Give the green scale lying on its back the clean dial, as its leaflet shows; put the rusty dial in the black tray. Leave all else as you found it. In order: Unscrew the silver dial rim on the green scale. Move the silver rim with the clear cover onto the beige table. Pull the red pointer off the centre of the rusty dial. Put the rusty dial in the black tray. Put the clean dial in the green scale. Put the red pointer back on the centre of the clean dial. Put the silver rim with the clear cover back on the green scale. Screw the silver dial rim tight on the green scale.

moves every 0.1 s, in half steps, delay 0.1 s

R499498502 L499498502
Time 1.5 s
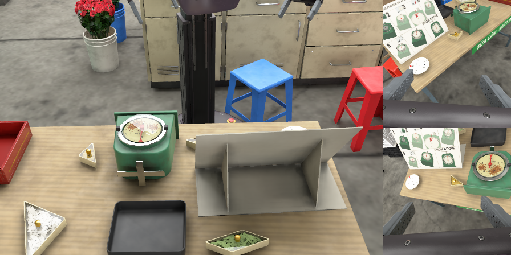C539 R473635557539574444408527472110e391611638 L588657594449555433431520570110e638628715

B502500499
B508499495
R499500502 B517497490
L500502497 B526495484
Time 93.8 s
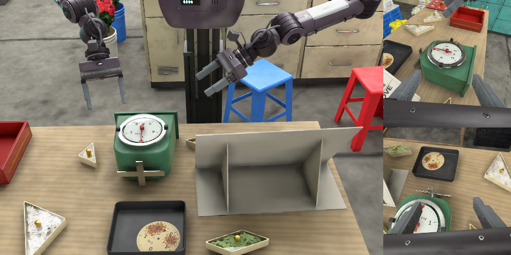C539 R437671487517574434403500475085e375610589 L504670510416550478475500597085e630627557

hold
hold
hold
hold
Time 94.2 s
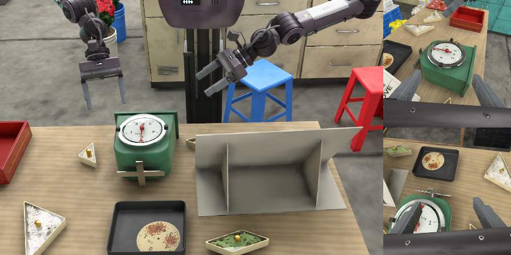C539 R437671487517574434403500475085e375610589 L504670510416550478475500597085e630627557

hold
hold
hold
hold
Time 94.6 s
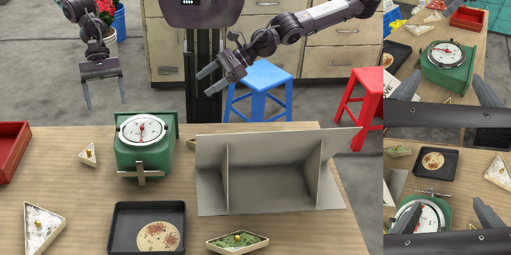C539 R437671487517574434403500475085e375610589 L504670510416550478475500597085e630627557

done
